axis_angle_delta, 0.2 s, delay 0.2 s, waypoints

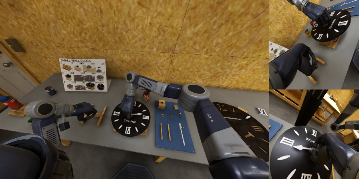R 400 82 119, -3 -3 -100, -98 19 2, 2, tips 16 34 107, 19 57 109, 6 45 63, -11 43 56, -22 42 51. L 331 303 144, 0 0 -100, -82 57 0, 0, tips 17 -40 105, 19 -51 108, 7 -44 68, -10 -41 60, -22 -40 55. Base. Camera 113 13 634, 70 10 -70, 15 -99 0

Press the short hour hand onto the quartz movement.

right position: 0.0 0.0 -0.2; rotation: -0.01 0.01 -1.00 4.0; gripper: 0.0; thumb: 0.4 1.3 -0.7; index: 0.1 -1.2 -0.8; middle: 0.0 -0.1 0.0; ring: 0.0 0.0 0.0; little: 0.0 0.0 0.0
left position: 0.0 0.0 0.0; rotation: 0.18 0.49 0.85 0.5; gripper: 0.1; thumb: 0.0 -0.1 0.0; index: 0.1 0.2 -0.1; middle: 0.0 0.0 0.0; ring: 0.0 0.0 0.0; little: 0.1 0.0 -0.1
base: 0.0 0.0 0.0
